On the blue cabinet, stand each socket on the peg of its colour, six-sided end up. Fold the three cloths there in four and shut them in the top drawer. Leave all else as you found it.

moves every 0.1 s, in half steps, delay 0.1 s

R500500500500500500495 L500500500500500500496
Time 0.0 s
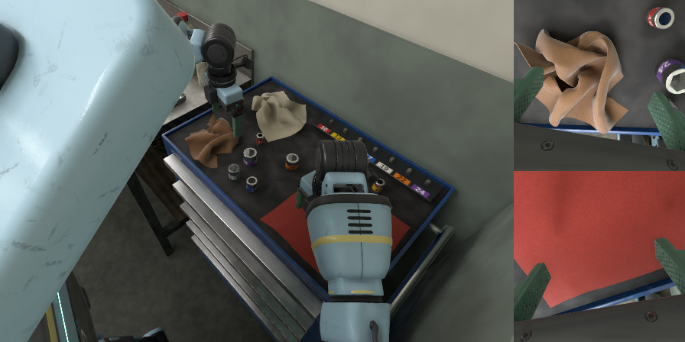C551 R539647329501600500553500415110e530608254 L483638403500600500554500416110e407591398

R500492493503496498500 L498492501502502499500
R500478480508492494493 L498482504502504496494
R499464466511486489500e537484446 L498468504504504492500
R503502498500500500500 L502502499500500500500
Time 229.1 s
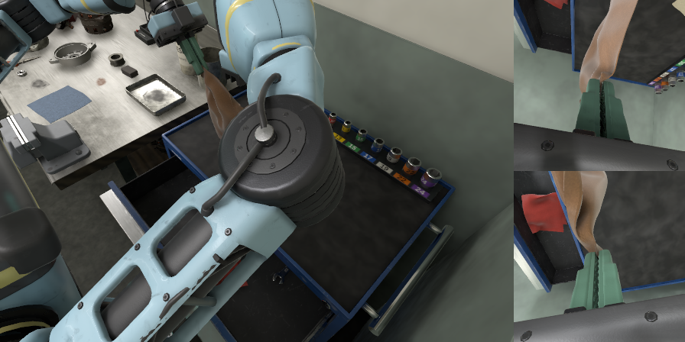C551 R506594362510599489574500568002e510552293 L474595396546573450574500568002e375574420

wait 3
R493500490 L490500493
R482500481501500501500 L481500485
R475500471e513488471 L470500477e469496501
R471502464503500503500 L464502471e463496501
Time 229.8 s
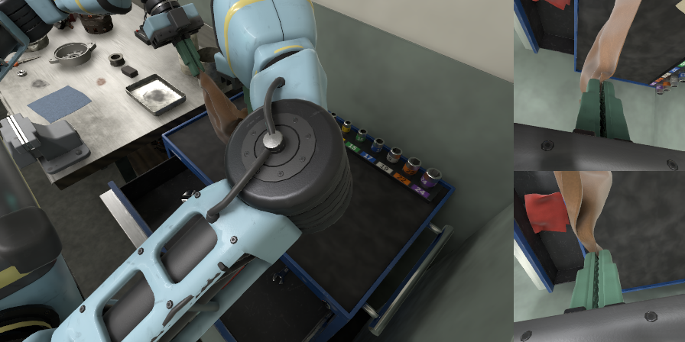C551 R503594358510599490573500568002e512551289 L471595393546573450574500568002e371574420

R471502464 L464504471e463500501
R474508470502500504500 L468510476e470504502
R484514482502500504500 L483514486
R497524494502502504500 L494522497
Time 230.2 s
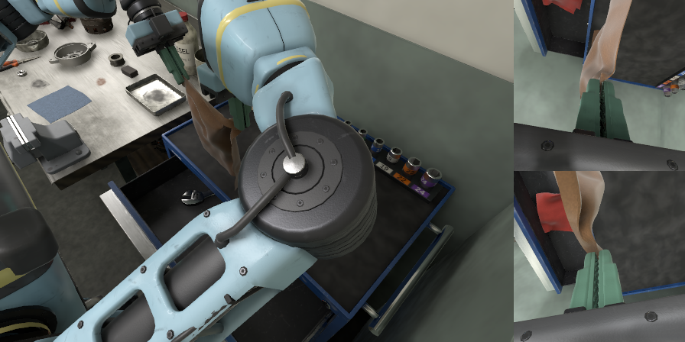C551 R497596352508599492573500568002e515551284 L464597388546573450573500568002e365575420

R507536507 L507536507
R515550514 L515550514
R519550518 L519550518
R522542521501500499500 L522544521
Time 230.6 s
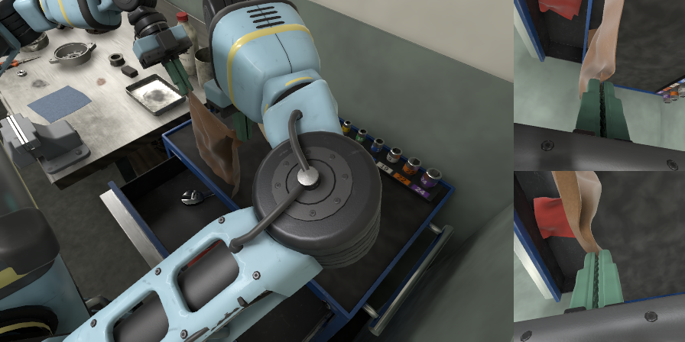C551 R500606355506599492574501568002e517556285 L467606391546573450574500568002e366579421

R525538523e499516513 L526538522
R526538525 L529536525
R529538527 L529536527
R531538529 L531538529
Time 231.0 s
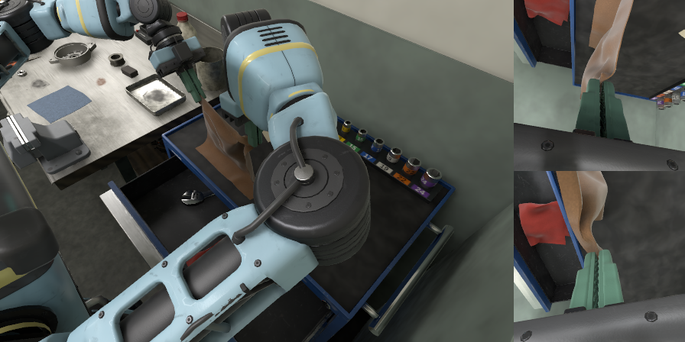C551 R506614360507599492574500568002e517561289 L473615396546573450574500568002e371583421

R532536530 L532536530
R531534529 L531534529
R531534529 L531534526e531510496
R529534527 L531534526e532510495
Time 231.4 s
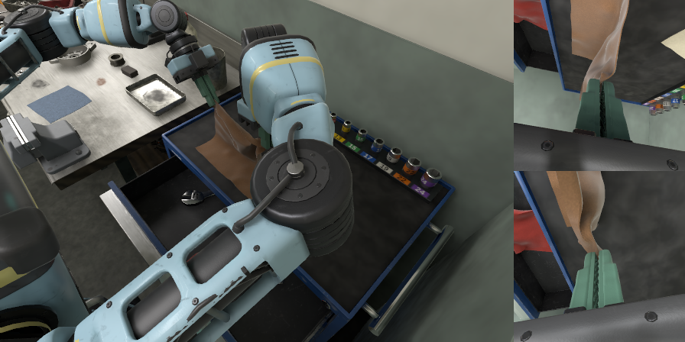C551 R513622366507599492574500568002e515567294 L479623402546573450574500568002e378586420

R529536527 L531534529e534514493
R529534527 L529534527
R529534527 L529534527
R528532526 L528532526
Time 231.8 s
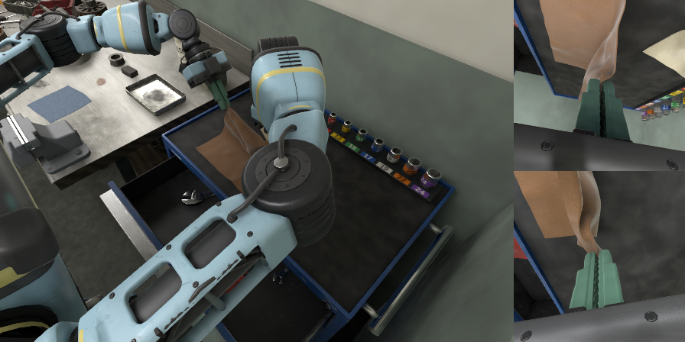C551 R519630372507599492574501568002e512573300 L486630408546573450574500568002e386590418

R525526523 L526526522
R520522519 L522522518
R515516514 L515516514
R510512510 L510510510
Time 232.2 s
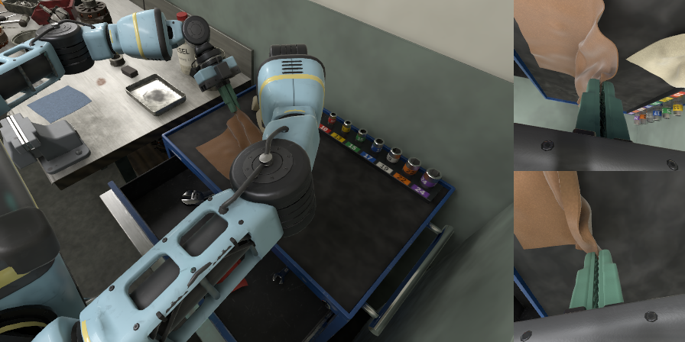C551 R524634376507599492574501567002e509577304 L490635412546574450574500568002e391592417

L506506505
L501502501
R500500500
hold
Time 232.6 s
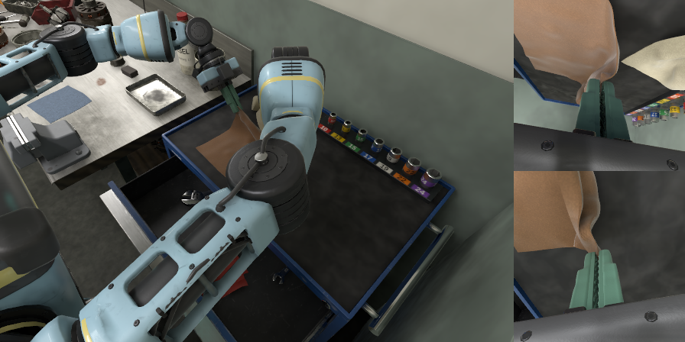C551 R525635377507599492574500568002e508578306 L491636413546574450574500568002e393593416

hold
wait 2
R499498499501502501500 L499498499501504499500
R494496497501504501500 L497498497503508500500
R493496493500508500500 L496496493506510500500
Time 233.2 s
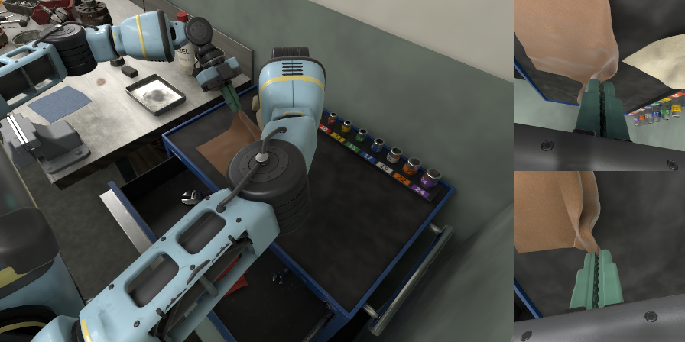C551 R524635377506600493575500567002e508578305 L491636413545574450576499565002e394593416

R490496490500510500500e509486487 L493494490510516501500
R487494488501512501500 L490494488513520501500
R483494486501516501500 L490494488514524500500
R481496485501516501500 L488496486514526500500
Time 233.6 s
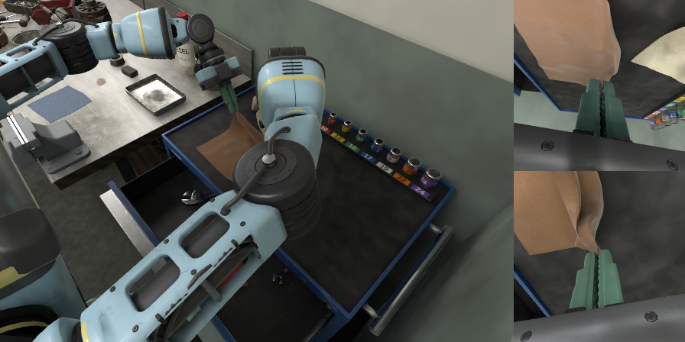C551 R522634375506600493580500561002e510576303 L489635411538578450583495556002e395592416

R481498485503516500500 L487498485516526501500e508482497
R483500484501516501500 L487500485516526501500e506480497
R483500484503516503500 L487498485516526501500
R483506484503516503500 L485504486516526501500
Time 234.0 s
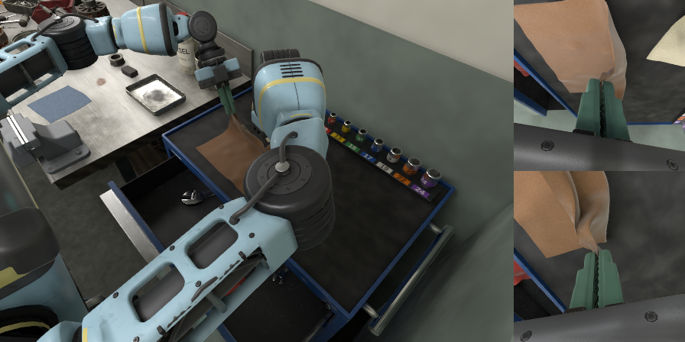C551 R517634371504600495587499549002e515574297 L486634407527584453593489535002e396588415

R483508484501516501500 L487502485516526501500
R483512484501516501500 L487506485514526500500
R483514484501514501500 L487508485514528500500
R484516485501514501500 L487512485516528501500
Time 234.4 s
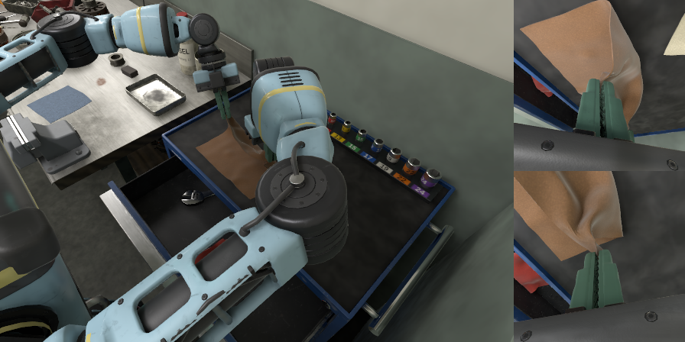C551 R514636368503600496592499539002e517574294 L483635404520589458598486516002e397586415

R483518486501516501500 L488514483516526501500
R484520485501516501500 L488514483516526501500
R484518485501514501500 L485514483516526501500
R485518486501514501500 L484516485517526499500
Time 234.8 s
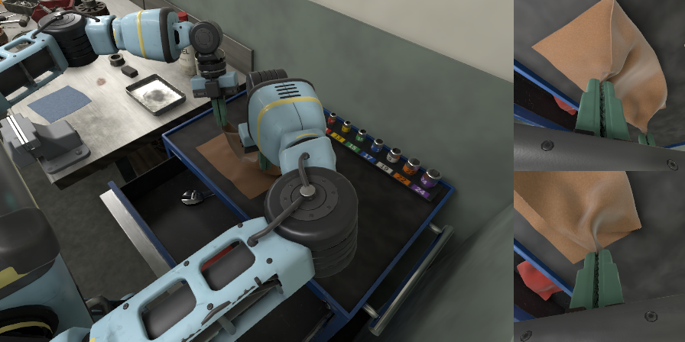C551 R509640364502600497596499528002e520575291 L480639400510594467599486492002e398586414

R487518488501514501500e505498491 L484518488516526498500
R487518488500512500500 L484518488514526500500
R487518488500510500500 L484518488516526501500e501490499
R487520488501510501500 L483520489516526501500
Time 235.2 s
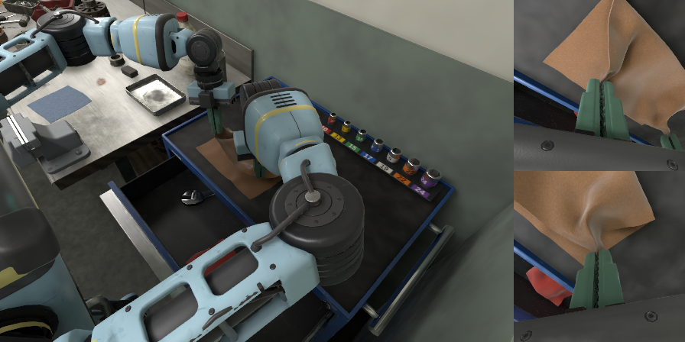C551 R506644362501600497598499518002e521575289 L477643397505597477595488471002e397585414

R487520488503510500500 L483520489516526501500
R488522486501510501500 L481524491516526501500
R490522488501510501500 L480526492514526500500
R490522490501510501500 L480528492514526500500
